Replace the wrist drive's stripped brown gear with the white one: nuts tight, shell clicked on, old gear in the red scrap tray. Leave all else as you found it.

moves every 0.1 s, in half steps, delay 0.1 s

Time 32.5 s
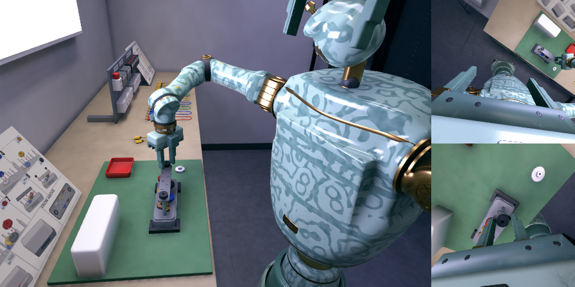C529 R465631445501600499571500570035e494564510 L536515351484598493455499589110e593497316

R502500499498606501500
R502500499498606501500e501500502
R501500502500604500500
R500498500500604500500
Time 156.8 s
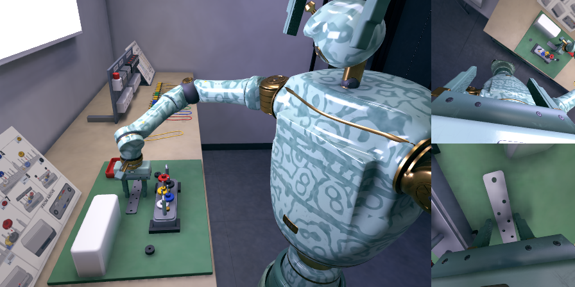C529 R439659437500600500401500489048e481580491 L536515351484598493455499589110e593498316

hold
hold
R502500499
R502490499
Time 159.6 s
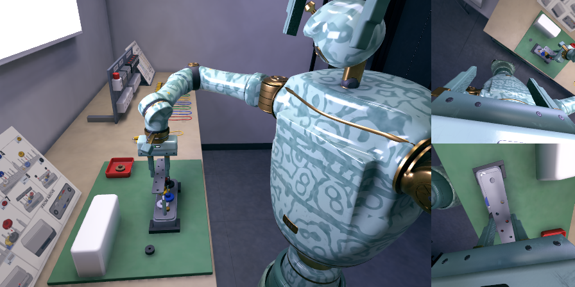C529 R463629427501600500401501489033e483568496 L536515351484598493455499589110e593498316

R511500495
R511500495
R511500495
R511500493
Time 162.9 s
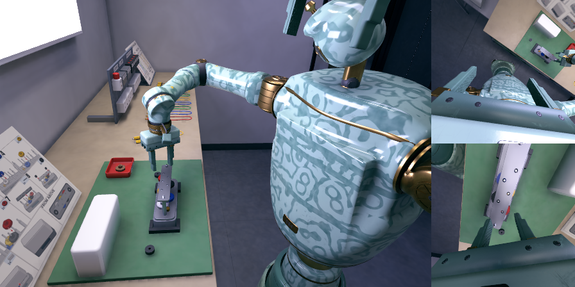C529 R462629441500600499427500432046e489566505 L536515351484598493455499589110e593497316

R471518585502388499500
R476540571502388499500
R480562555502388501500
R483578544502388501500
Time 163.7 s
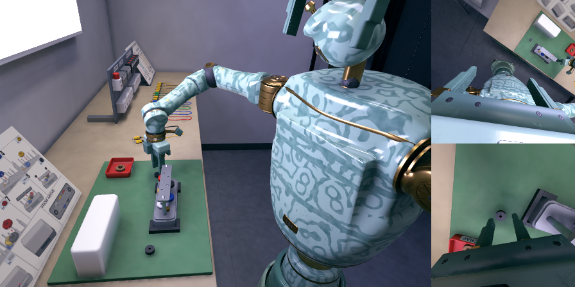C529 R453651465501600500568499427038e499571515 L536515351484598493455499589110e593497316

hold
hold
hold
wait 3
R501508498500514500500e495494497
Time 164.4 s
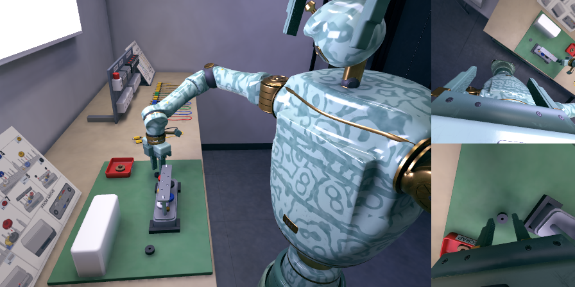C529 R453653466501600500573499431038e499571515 L536515351484598493455499589110e593497316

R499516498500528500500
R498518499500534500500
R500520500500532500500
R501514498501518502500
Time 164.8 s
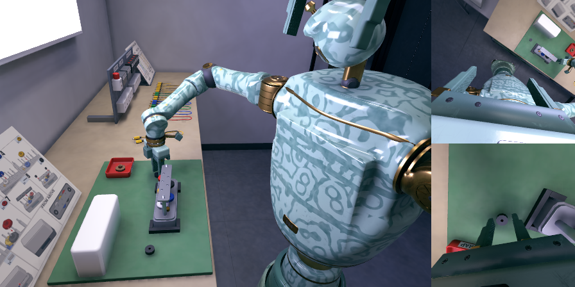C529 R453656466501600500560499420038e498571514 L536515350484598493455499589110e593497316

R502508499500506500478
R500504500
hold
hold
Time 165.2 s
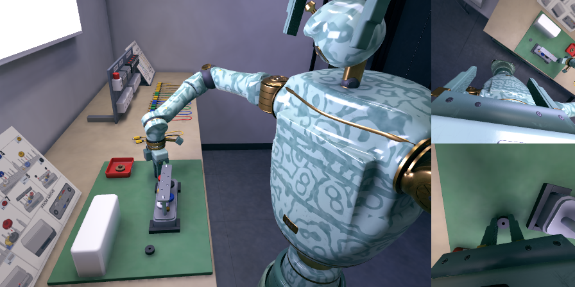C529 R453658465501600500553499415024e497572513 L536515351484598493455499589110e593497316

hold
hold
R502500499501500502490
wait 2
R500496500
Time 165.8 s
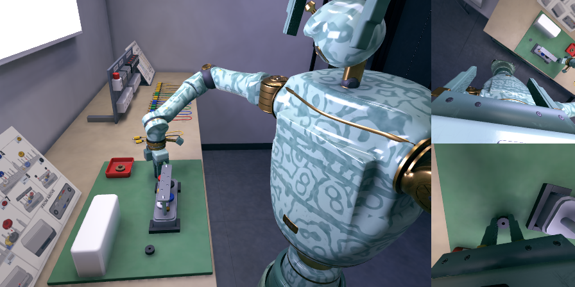C529 R453658465500600500553500415023e497572513 L536515351484598493455499589110e593497316

R500488500499496498500
R501468498500480500500
R504450493500458500500
R507442488500428500500
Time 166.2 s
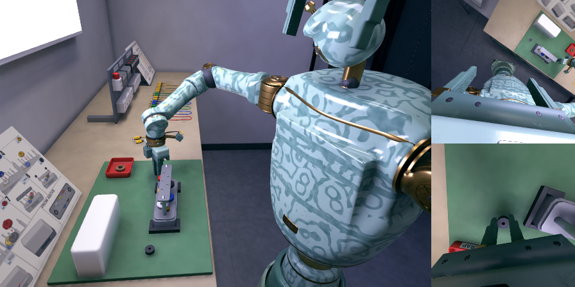C529 R453653465500600500562500422023e498571514 L536515351484598493455499589110e593497316

R510442483502404499500
R509444481502394499500
R507446481501392498500
R509448481501392498500
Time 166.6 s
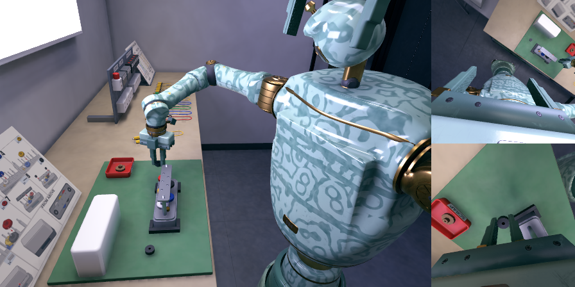C529 R455641461500600500599500484023e499569515 L536515351484598493455499589110e593497316

R511450478500392500500
R510456477500394500500e493484496
R511464472502396499500e487482489
R514474461502394499500e481482484
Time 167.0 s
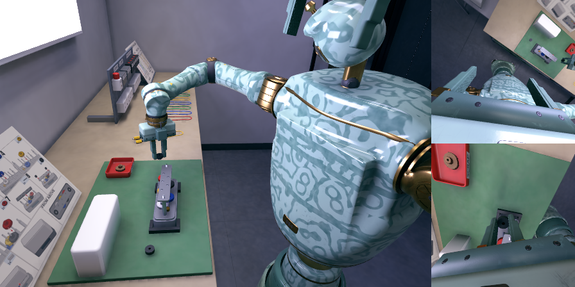C529 R457630456500600500579500561023e499566515 L536515351484598493455499589110e593497316

R518486454502396499500
R519494455500408500500
R517502464500426500500
R509504481500460500500
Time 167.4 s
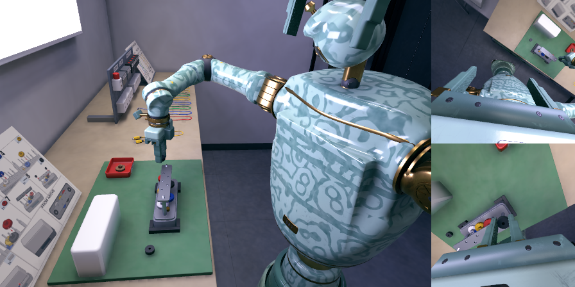C529 R460628447500600500517500599023e494563511 L536515350484598493455499589110e593498316

R502500493499488498500
hold
hold
hold
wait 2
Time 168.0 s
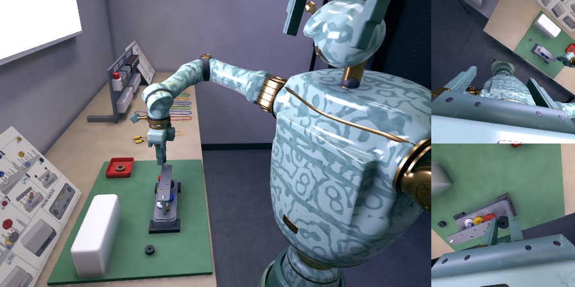C529 R461628445501600500506500600023e493563509 L536515351484598493455499589110e593498316

R504500501
R509500502
R511502501
R512502499
R512500499
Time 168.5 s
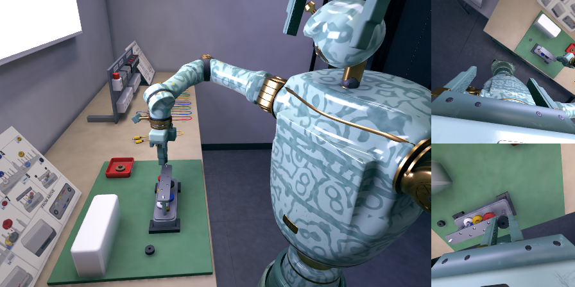C529 R462628445501600500506500600023e493563510 L536515351484598493455499589110e593498316

R511500501
R508504500
R504508499
R500510500
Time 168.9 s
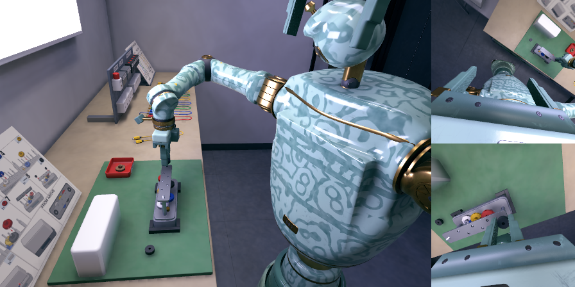C529 R465629445501600500506500600023e494563510 L536515351484598493455499589110e593498316

R501510502
R500508500
R502504499
hold
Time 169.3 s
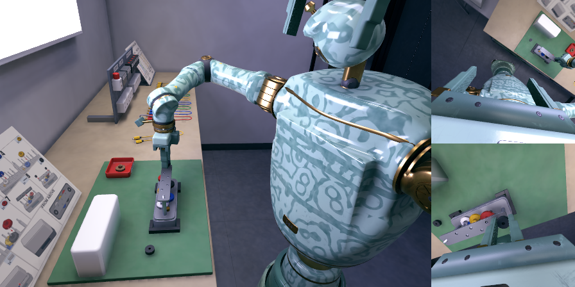C529 R465631445501600500506500600023e494564510 L536515350484598493455499589110e593498316

hold
R502502499500546500500
R502502499498592501500
R502502499498606501500
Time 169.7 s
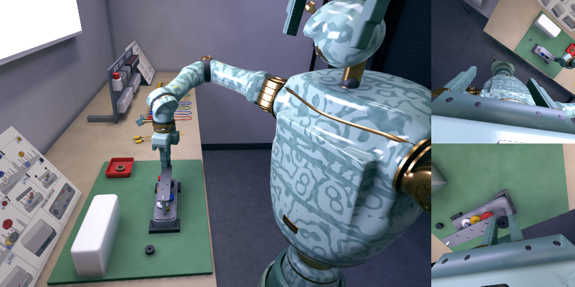C529 R465631445501600500520500598023e494564510 L536515351484598493455499589110e593498316

R502502499498606501500e500498500
R501502498499608502500
R501502498499608502500
R499502498498610501500
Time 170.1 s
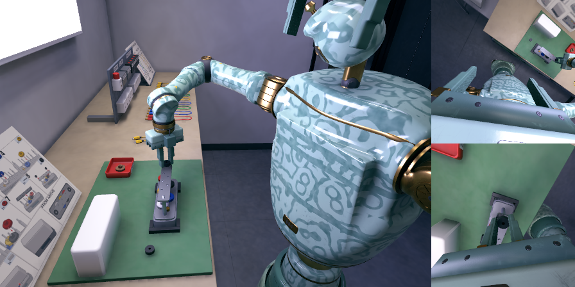C529 R465631445501600500585499553023e494564510 L536515351484598493455499589110e593498316

R499502498498608501500
R499502498499608502500
R498502499499610502500
R498502499499608502500
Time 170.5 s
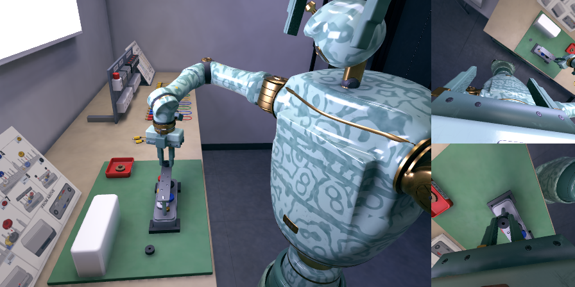C529 R465631445501600500596499472023e494566510 L536515351484598493455499589110e593498316

R498502499498608501500
R498502501498608501500e499500498
R496502501499610502500
R496502501499610502500
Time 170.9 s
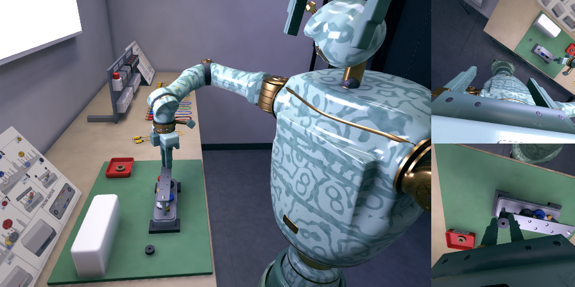C529 R465631445501600500545500411023e494567510 L536515350484598493455499589110e593497316

R496502501498610501500
R496502501498608501500
R497502503499610502500
R497502503499608502500
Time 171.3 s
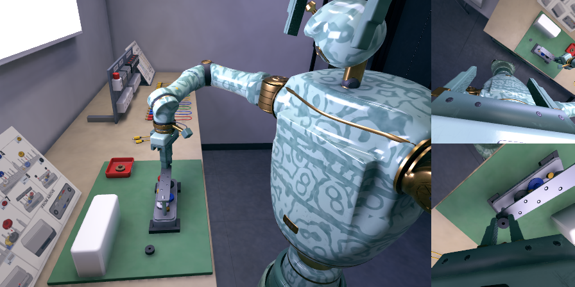C529 R465631445501600500464500407023e494568510 L536515350484598493455499589110e593497316

R497502503498608501500e503500503
R497502503498610501500
R497502505500610500500
R499502504500610500500
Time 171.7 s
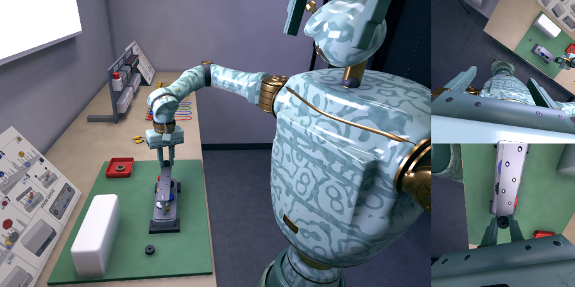C529 R465631445501600499407501463023e494569510 L536515350484598493455499589110e593497316

R499502504500600500512
R501502504500564500500
hold
hold
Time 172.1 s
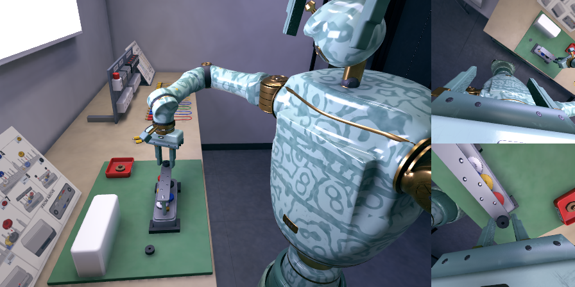C529 R465632445501600500405501530035e494570511 L536515351484598493455499589110e593497316

R500498500
hold
R502498501500494500500
R504498501500456500500
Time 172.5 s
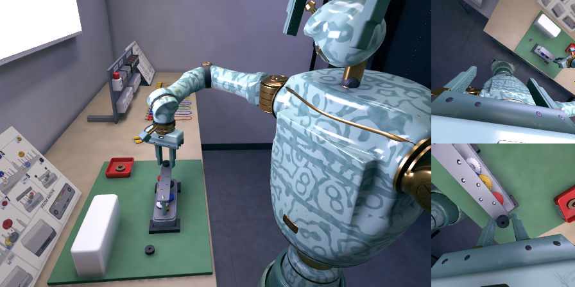C529 R465631445501600500405501531035e494570511 L536515351484598493455499589110e593497316

R502500499500414500500
R502500499501398502500e497488497
R500500500501396502500
R500498500502396499500
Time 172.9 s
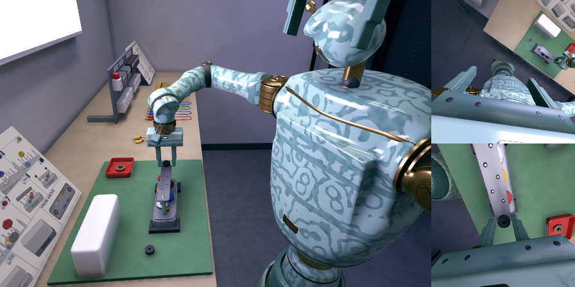C529 R465632445500600500402500478035e494569511 L536515351484598493455499589110e593498316

R502500499502396499500
R500498500500396500500
R500498500500396500500
R500500500501396502500
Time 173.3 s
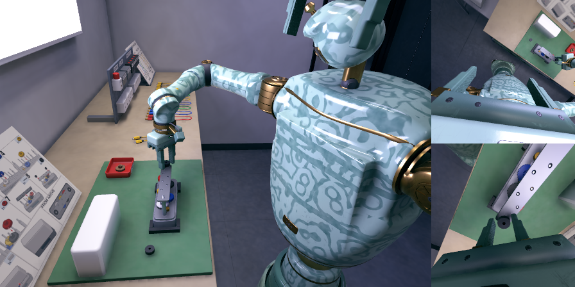C529 R465631445501600500448500414035e494568511 L536515351484598493455499589110e593498316

R500500500501396502500
R500498500502396499500
R502500499502396499500e497490497
R502500499500396500500
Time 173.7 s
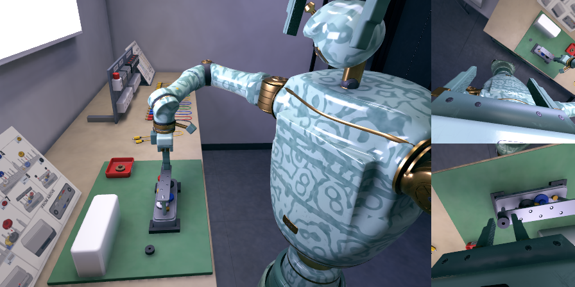C529 R465631445501600500526500403035e494568511 L536515351484598493455499589110e593498316

R501498502500396500500
R501498502500394500500
R500500500500396500500
R500500500500398500500
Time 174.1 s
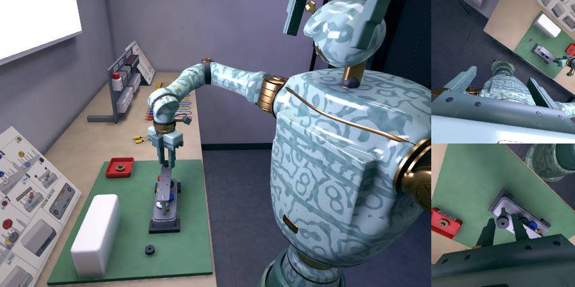C529 R465631445501600500588499452035e494566511 L536515351484598493455499589110e593497316

R500498500501396502500
R502498499501396502500
R502500499502396499500e498490499
R500500500502396499500
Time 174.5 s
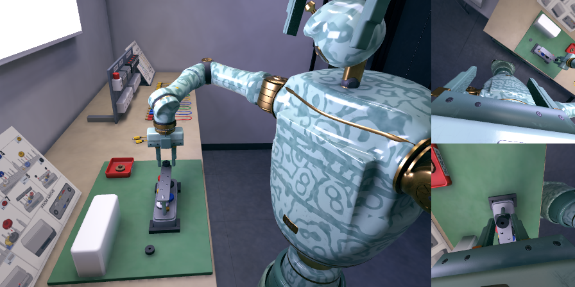C529 R465631445500600499595500530035e494566511 L536515351484598493455499589110e593497316

R500498500502394499500
R500498500500396500500
R500500500500396500500
R501500502502396499500
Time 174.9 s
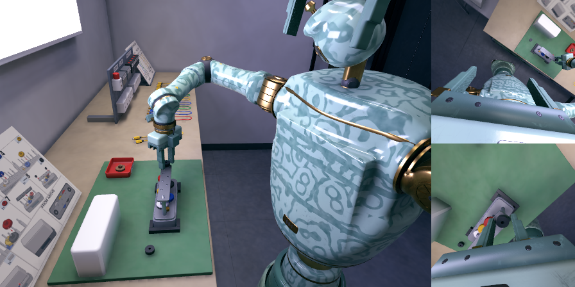C529 R465631445500600499544500590035e494565510 L536515351484598493455499589110e593497316

R502498499502404499500
R502498499500440500500e498488499
hold
hold
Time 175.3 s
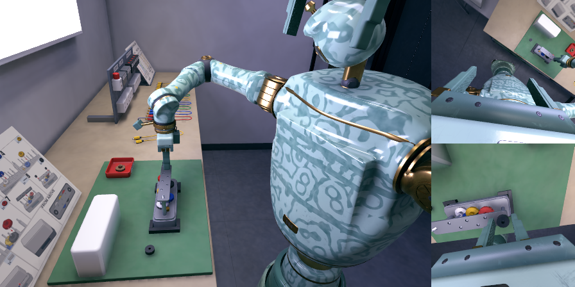C529 R465631445501600500480501598035e494563510 L536515351484598493455499589110e593497316

R500500500500500500481
hold
hold
hold
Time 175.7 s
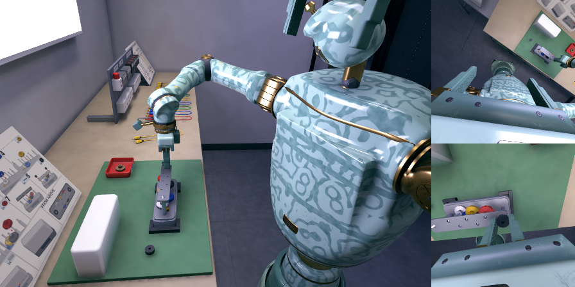C529 R465631445501600500479501598025e494563510 L536515351484598493455499589110e593498316

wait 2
R500500500500546500500
R500500500500590500500
R500500500500604500500
R501500502498604501500
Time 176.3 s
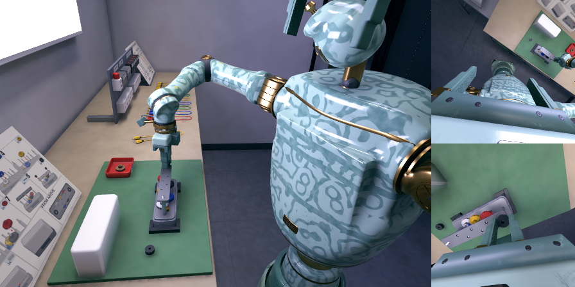C529 R465631445501600500523500597025e494564510 L536515350484598493455499589110e593498316

R501500502498604501500
R501500502498604501500
R501500502498606501500
R501500504498606501500
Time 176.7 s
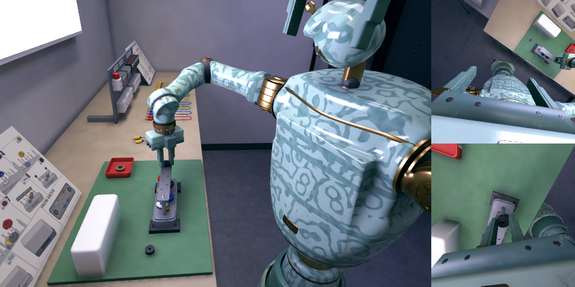C529 R465631445501600500586499551025e494565510 L536515350484598493455499589110e593498316

R501500504498604501500
R503500503500604500500e501496502
R503500503500604500500
R503500503500604500500
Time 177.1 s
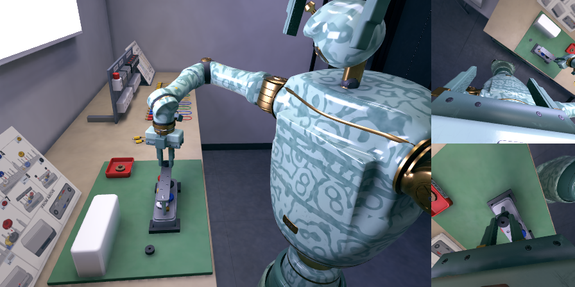C529 R465631445501600500596499474025e494566510 L536515350484598493455499589110e593498316

R503500503500606500500
R505500503498604501500
R505500503498604501500
R505500503499604498500
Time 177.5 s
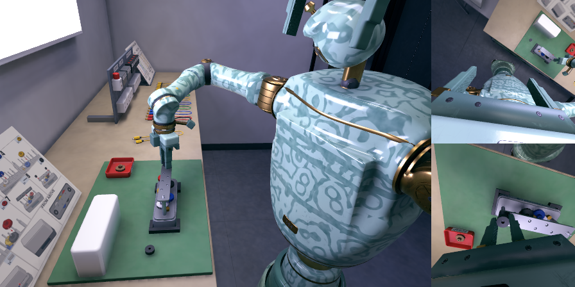C529 R465631445499600500547500412025e494567511 L536515350484598493455499589110e593498316

R505500503499604498500
R502500501498606499500
R502500501498606499500e501498502
R504500501498604499500
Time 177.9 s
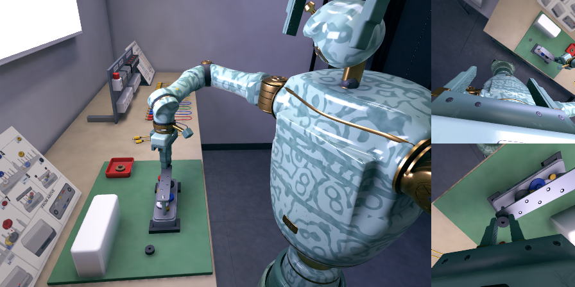C529 R465632445500600500469500405025e494568511 L536515351484598493455499589110e593498316

R504500501498604501500
R504500499498604501500
R502500499498604499500
R502500499498604499500
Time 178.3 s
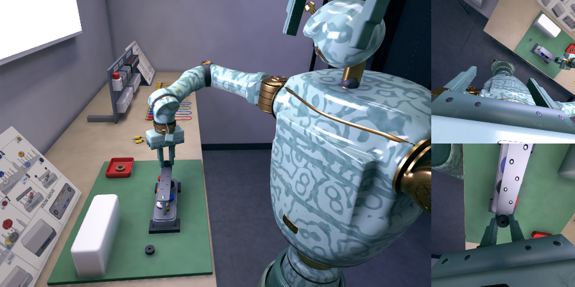C529 R465632445500600500410500457025e494569511 L536515351484598493455499589110e593498316

R502500499498604501500
R501500498498596501510
R501500498498558501500
hold
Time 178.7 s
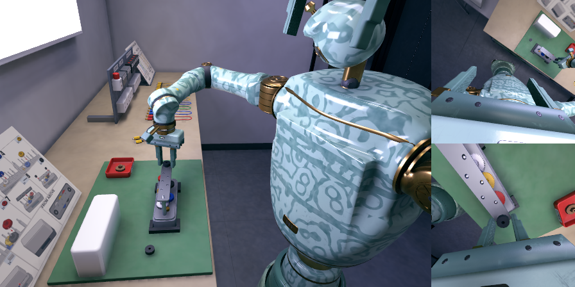C529 R465632445501600500404501528035e494570511 L536515351484598493455499589110e593498316

R500498500500502500500
R501498502500494500500
R500500500501456502500e501490502
R502500499501414502500
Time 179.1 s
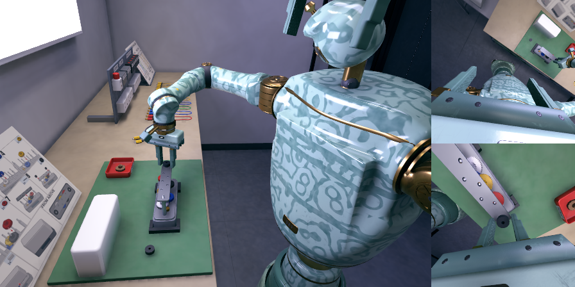C529 R465632445501600500403501525035e494570511 L536515351484598493455499589110e593498316

R500498500500398500500
R500498500502396499500
R500498500502396499500
R500500500500394500500
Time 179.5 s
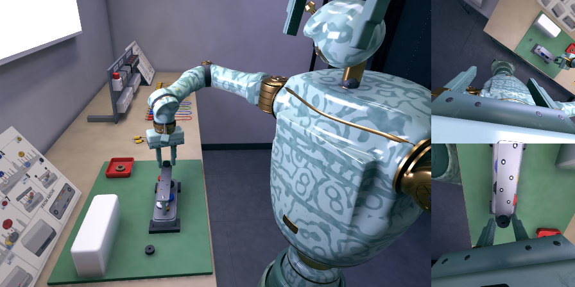C529 R465632445501600500413500450035e494569511 L536515351484598493455499589110e593498316

R500500500500396500500
R502500501501398502500
R502498499501396502500e500490500
R500498500500396500500
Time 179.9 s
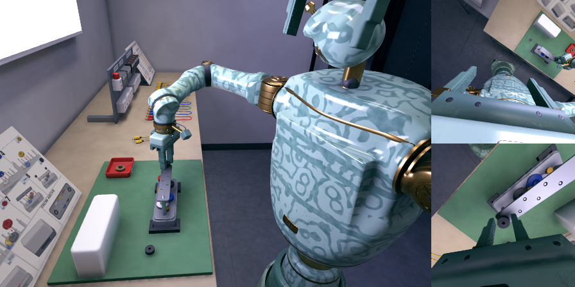C529 R465632445500600500476500403035e494569511 L536515351484598493455499589110e593498316

R500498500502394499500
R500500500502396501500
R500500500500398500500
R502500501500396500500
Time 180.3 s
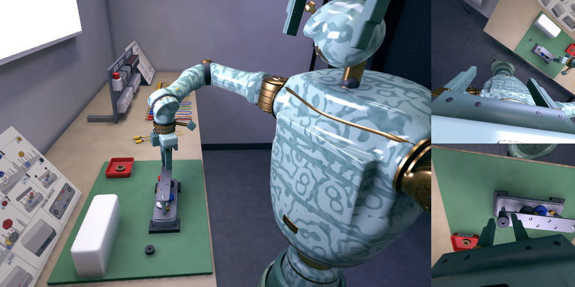C529 R465632445500600500553500415035e494567510 L536515351484598493455499589110e593498316

R501498502500394500500
R500498500500396500500
R500500500502396499500e498490499
R502500499502396501500
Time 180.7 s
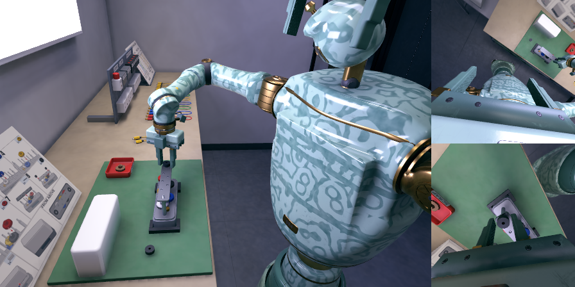C529 R465632445501600500598499480035e494567511 L536515351484598493455499589110e593498316

R502498499500396500500
R500498500500396500500
R500498500500396500500
R500500500502396499500
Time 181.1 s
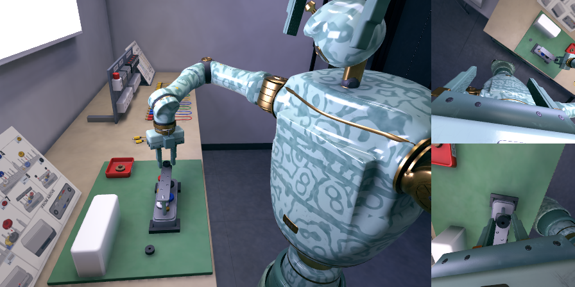C529 R465632445500600500582500557035e494566511 L536515351484598493455499589110e593497316

R500500500502396499500
R502500499500396500500e497490497
R502498499500396500500
R500498500501402502500
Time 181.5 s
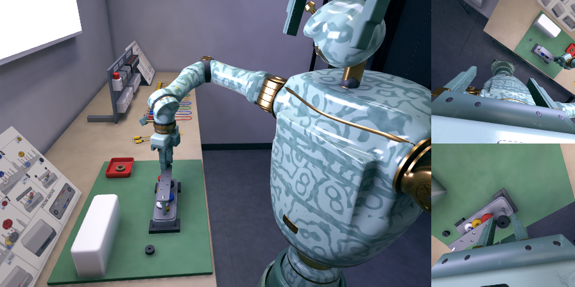C529 R465632445501600499516500599035e494564510 L536515351484598493455499589110e593498316

R501500502502440499500
R501500502502480499500
hold
R502498499500502500481
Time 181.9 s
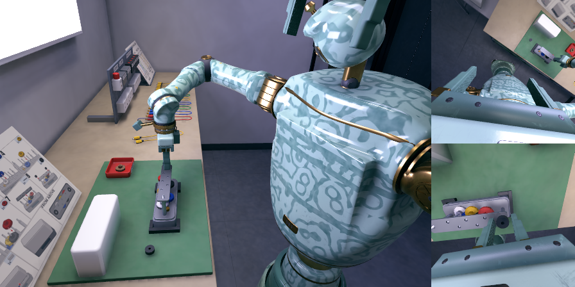C529 R465632445500600500479500598035e494564510 L536515351484598493455499589110e593498316

hold
hold
hold
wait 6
R501500502500544500500
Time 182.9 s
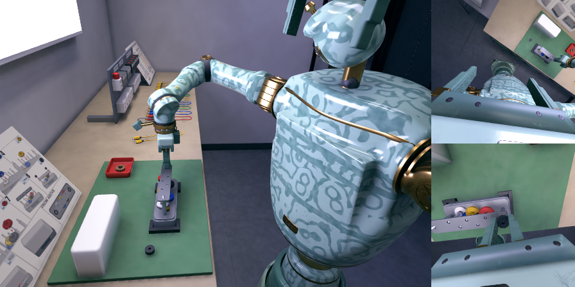C529 R465632445500600500480500598024e494564510 L536515350484598493455499589110e593498316

R501500502498588501500
R501500502498604501500
R501500502498606501500
R501500502498606501490e500500500
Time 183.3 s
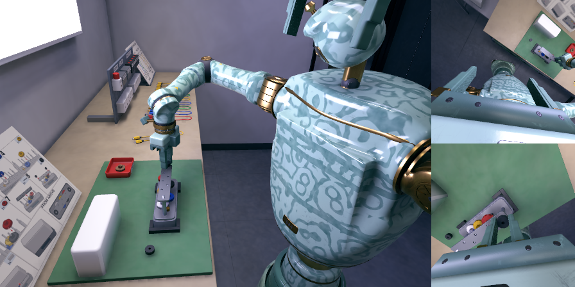C529 R465632445501600500541500591024e494565510 L536515350484598493455499589110e593498316

R501500502498606501500
R501500502498606501500
R501500502498604501500
R501500502500604500500
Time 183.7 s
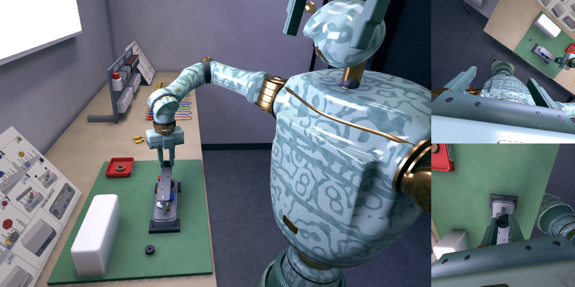C529 R465632445501600499595499533024e494565510 L536515350484598493455499589110e593498316

R501500502500604500500
R501500502500606500500
R501500502500604500500e501498502
R501500502500604500500
